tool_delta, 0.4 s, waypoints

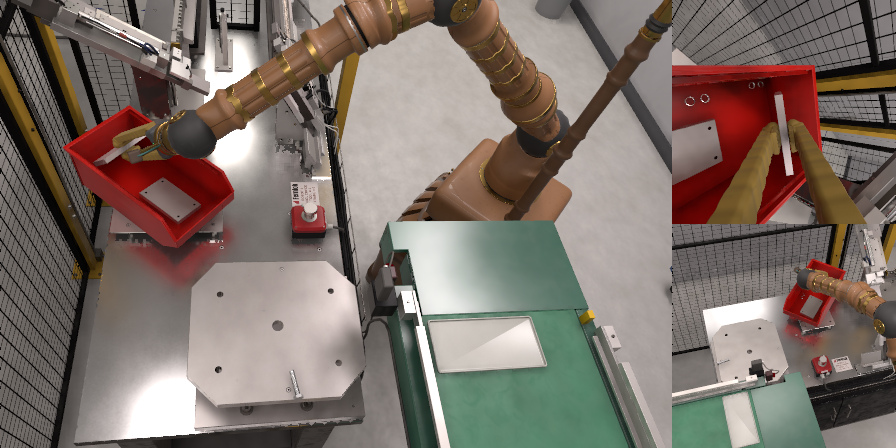R -364 973 853, -60 67 44, -54 -74 39, 11. Camera 1120, 12 81 57, 99 -14 0

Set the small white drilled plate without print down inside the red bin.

R497465543500500500499
